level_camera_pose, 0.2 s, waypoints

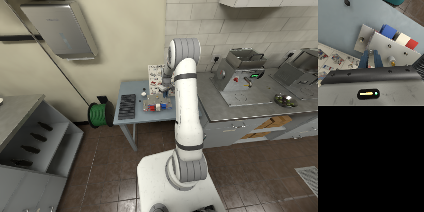R 55 644 645, 0 100 -1, -81 -1 -59, 15. Base. Camera 1620, 0 77 64, 100 0 0
R514661411500600499419499441015 B500500500

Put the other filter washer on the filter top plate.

R514662411500600499419499441000
